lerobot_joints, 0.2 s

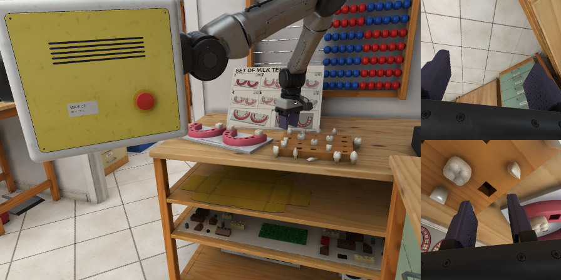R joints 9 115 -60 108 109 -34 -19, 251 -633 867, 7 2 -100, -20 98 0, 41. L joints 108 20 -86 102 109 -96 84, 449 15 1140, 0 0 -100, 0 -100 0, 94. Torso joints 296. Base. Camera -673 18 1196, 89 -32 -32, -36 -93 -6
{"right_j1.pos": 9.1, "right_j2.pos": 115.1, "right_j3.pos": -59.5, "right_j4.pos": 108.3, "right_j5.pos": 109.3, "right_j6.pos": -34.2, "right_j7.pos": -19.3, "right_grip.pos": 43, "left_j1.pos": 107.9, "left_j2.pos": 20.0, "left_j3.pos": -85.8, "left_j4.pos": 102.1, "left_j5.pos": 108.7, "left_j6.pos": -96.2, "left_j7.pos": 83.8, "left_grip.pos": 100, "t1.pos": 296.4, "forward.pos": 0.0, "left.pos": 0.0, "turn_left.pos": 0.0}

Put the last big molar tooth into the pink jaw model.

{"right_j1.pos": 13.7, "right_j2.pos": 112.5, "right_j3.pos": -64.0, "right_j4.pos": 103.3, "right_j5.pos": 109.9, "right_j6.pos": -38.8, "right_j7.pos": -46.1, "right_grip.pos": 43, "left_j1.pos": 107.9, "left_j2.pos": 19.9, "left_j3.pos": -85.9, "left_j4.pos": 102.1, "left_j5.pos": 108.7, "left_j6.pos": -96.3, "left_j7.pos": 83.8, "left_grip.pos": 100, "t1.pos": 296.4, "forward.pos": 0.0, "left.pos": 0.0, "turn_left.pos": 0.0}
